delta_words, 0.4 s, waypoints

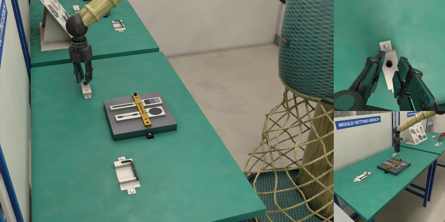R -352 798 1443, 1 100 1, 97 0 -23, 26. Camera 852, 0 56 83, 100 0 0

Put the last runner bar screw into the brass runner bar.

R down 15 tipaway 0 close 1
